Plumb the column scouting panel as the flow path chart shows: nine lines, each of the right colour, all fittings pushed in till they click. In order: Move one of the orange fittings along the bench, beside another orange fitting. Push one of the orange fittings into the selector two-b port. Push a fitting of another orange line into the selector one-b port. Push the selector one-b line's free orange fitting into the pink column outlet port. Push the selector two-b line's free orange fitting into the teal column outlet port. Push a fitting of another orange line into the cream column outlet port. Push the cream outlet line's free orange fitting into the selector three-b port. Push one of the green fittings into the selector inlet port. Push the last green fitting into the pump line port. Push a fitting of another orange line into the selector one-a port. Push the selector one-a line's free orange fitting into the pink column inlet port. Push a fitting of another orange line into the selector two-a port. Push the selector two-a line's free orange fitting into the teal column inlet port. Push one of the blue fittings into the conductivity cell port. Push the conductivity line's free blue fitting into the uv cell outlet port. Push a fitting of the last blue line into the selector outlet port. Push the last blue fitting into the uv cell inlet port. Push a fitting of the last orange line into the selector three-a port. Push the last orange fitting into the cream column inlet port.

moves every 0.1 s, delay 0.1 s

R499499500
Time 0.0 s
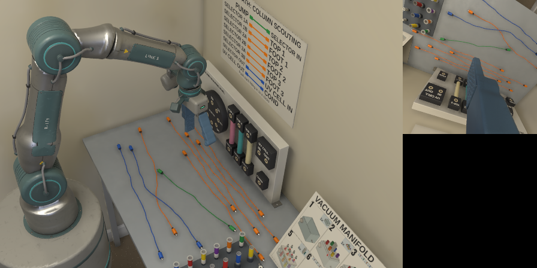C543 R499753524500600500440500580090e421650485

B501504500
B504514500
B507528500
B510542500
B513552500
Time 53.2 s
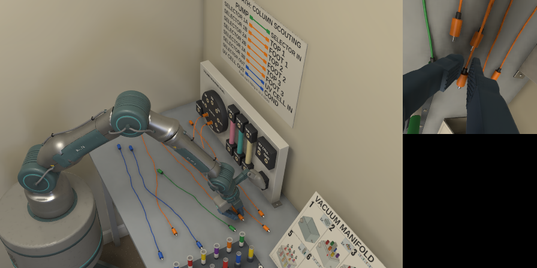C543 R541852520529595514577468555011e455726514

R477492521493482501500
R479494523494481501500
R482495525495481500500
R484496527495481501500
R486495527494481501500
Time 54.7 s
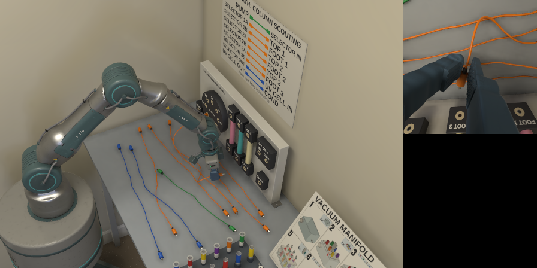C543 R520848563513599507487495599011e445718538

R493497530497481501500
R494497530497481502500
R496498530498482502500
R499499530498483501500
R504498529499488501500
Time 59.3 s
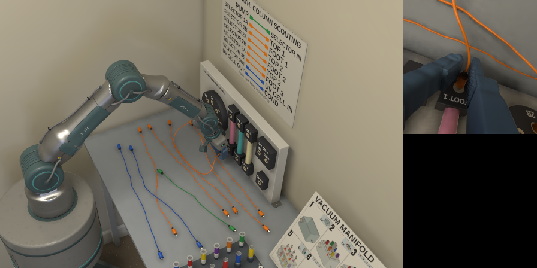C543 R528849592525595518442500582012e447725551

R499497503497509505500
R502497503497507504500
R504497503
R506498503500500501500
R507497503500500501500
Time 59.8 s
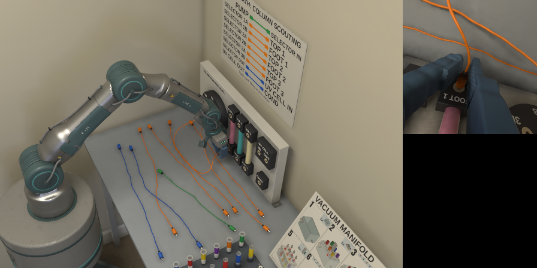C543 R527849593521597512450500587012e448727553

R508497504499500501500
R509497505
R509497504500500500500
R506496503500500500500
R503497501
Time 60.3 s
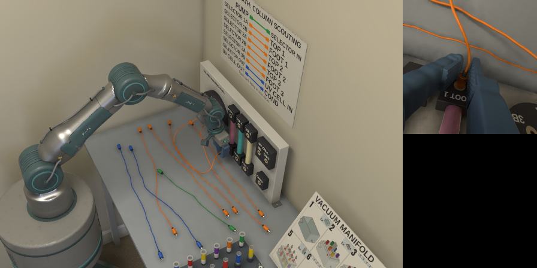C543 R529849593517598510450500587012e449729554

R501497500
R500497500
hold
hold
R499498499500500500500
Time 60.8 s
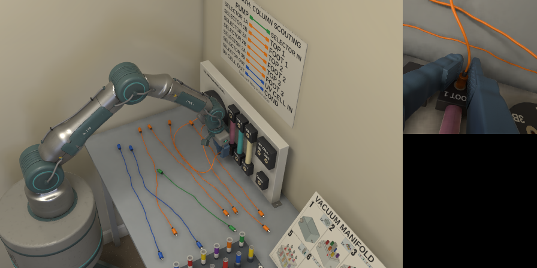C543 R529849593517598510450500587012e449729554

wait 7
R499498500500500500510
R499498500500500500507
hold
hold
R498497499
R495492498501500499500
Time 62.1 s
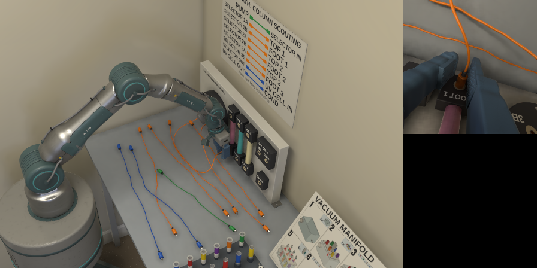C543 R528849593517598510450500587019e448729554

R490485496
R483476491500500499500
R479470485500500500511
R478469475500500500500
R480471466500502500500
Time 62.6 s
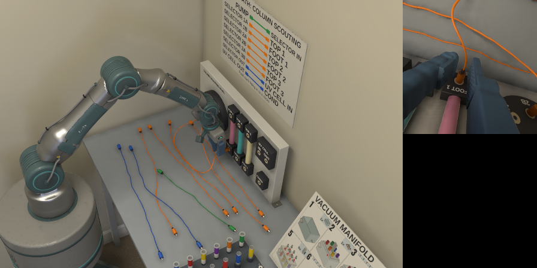C543 R522840590518598511450500587019e442719550

R485473459501507501500
R491476456503512501500
R497479453504515501500
R502481452504517501500
R507484452504518502500
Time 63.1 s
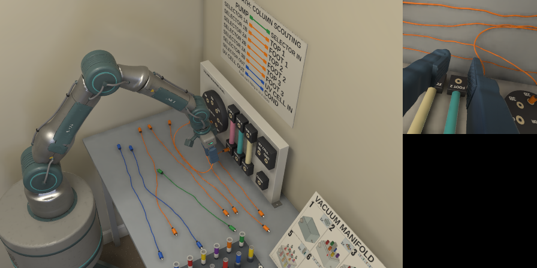C543 R516827568520597512464496593030e431706537

R511486452504518502500
R515487453504518501500
R517489454504519501500
R519491454505518501500
R522493455505518501500
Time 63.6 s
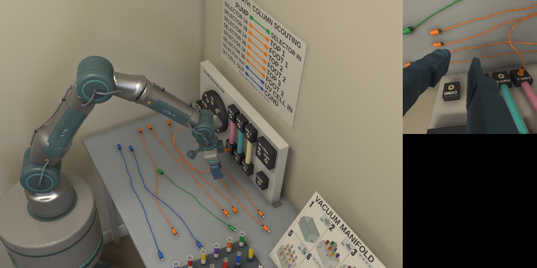C543 R524819540522597514501486599030e432705522

R523495455505518501500
R525498457505518501500
R527502458505518501500
R529506461505518501500
R531513466505518501500
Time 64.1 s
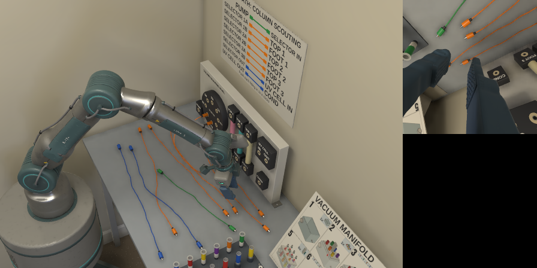C543 R538819517524596517533476591030e441712512

R533521474505518501500
R533529484505518501500
R530535494505518501500
R526540503505517501500
R523540509506517501500
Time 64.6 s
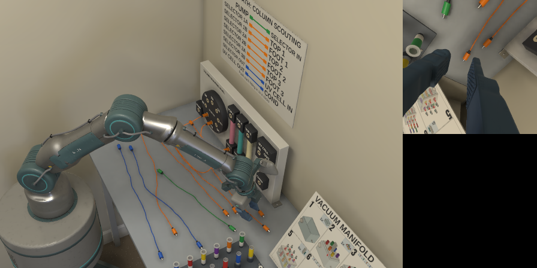C543 R554832507526595518560470574030e454726507

R517536511505516501500
R512529510504513501500
R506520508503508500500
R503513505
R500505503500501499500
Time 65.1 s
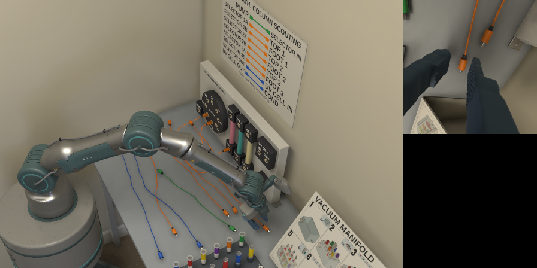C543 R563850511527594520577466554030e464741508

R499501502
hold
hold
R501504502500500500488
R503509503
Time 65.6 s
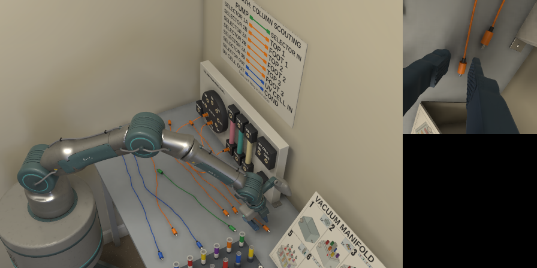C543 R563852512528594519577466553030e465742508

R503512504
R503510504
R501510503
R500509501500500499496
R500506500
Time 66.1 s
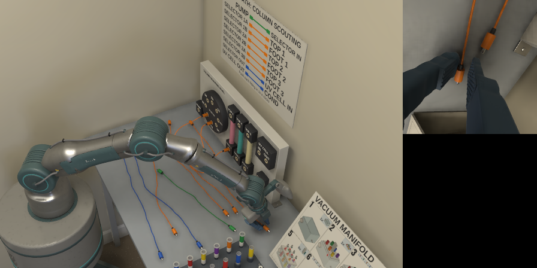C543 R565858513528594519577466553018e467746509

R499504500
hold
R499500500500500500495
hold
hold
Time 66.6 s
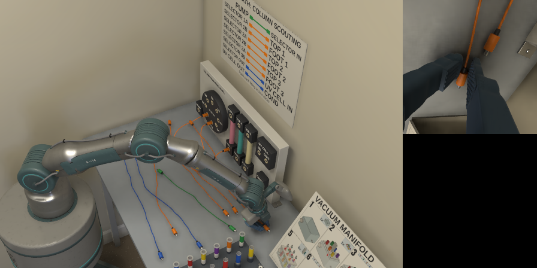C543 R566860513528594519577466553012e468748509

hold
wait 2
R498493499500500500494
R497485496500500500494
R494473489498496499494
R490466483496492499500
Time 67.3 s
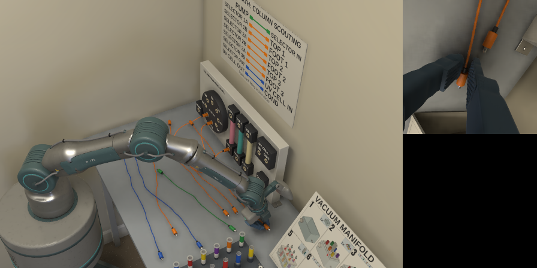C543 R565856512528594520577466554011e467746508

R488460480495487499500
R485460479494484500500
R482460480493482500500
R478462486493482500500
R473468499493482500500
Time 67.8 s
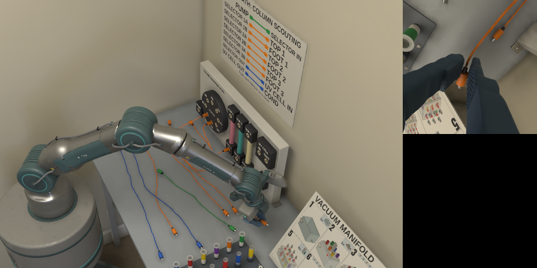C543 R558836502525595517558472576011e459733505

R469477514494482500500
R470491528494481501500
R473502536494481501500
R477509540494482501500
R480511541495482500500
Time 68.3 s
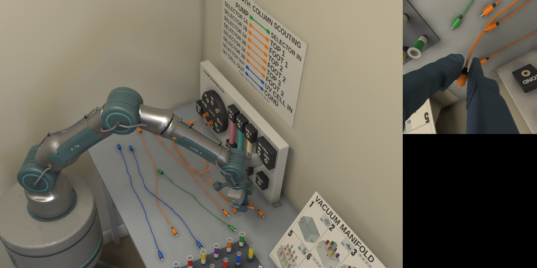C543 R542832515519597512526483595011e449719513

R481512541495481500500
R482513541495481501500
R483514541496482501500
R484515541496482501500
R485514541496481501500
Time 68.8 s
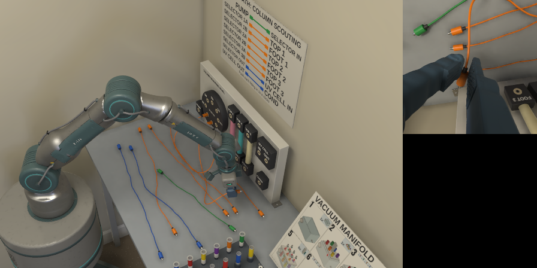C543 R535839535515598509495491599011e449719522

R485513542496481501500
R486512542496482501500
R486511543497482501500
R488509544497482502500
R491506544497483502500
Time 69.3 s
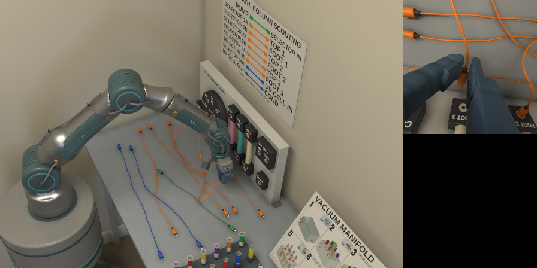C543 R527847560509599506458499591011e450723538

R498502540498488501500
R504498534500494500500
R507497523500498500500
R508497513
R505498505
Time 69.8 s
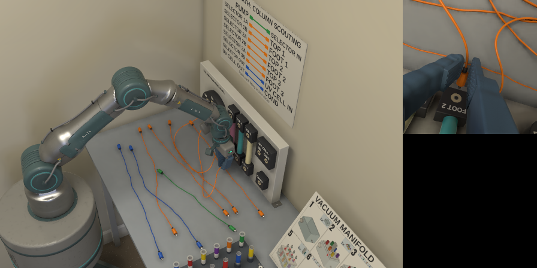C543 R530847576507600504448500585011e452728546

hold
hold
hold
R503498502
R506498505501499500500
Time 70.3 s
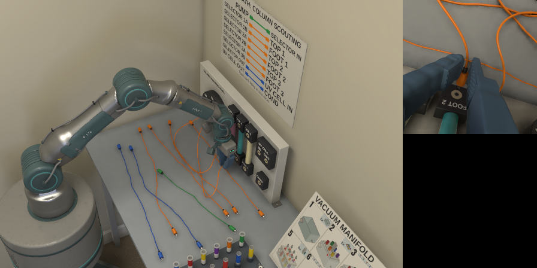C543 R531847576508600504448500585011e452729546

R506499505
R505499504
R504499503
R502499502
R502498502
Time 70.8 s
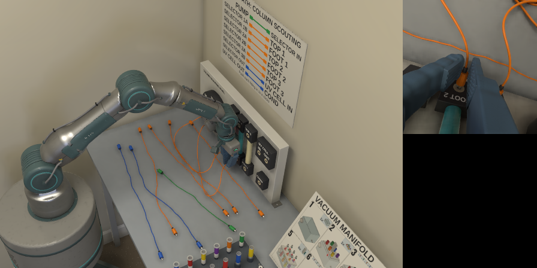C543 R534847578507600505447499585011e454732547

R502498502
R502498502
hold
R500498501
R499498500500500499510
R499498500500500499508
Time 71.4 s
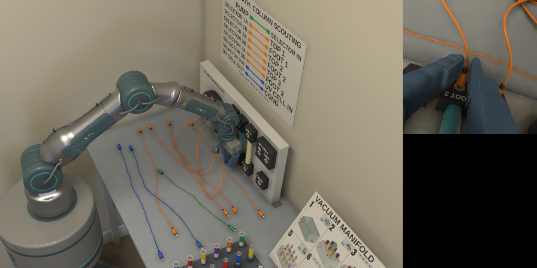C543 R534847578507600505447499585011e454732547

hold
hold
R498499500501500499500
R498501501503499495500
R498503501506497490500
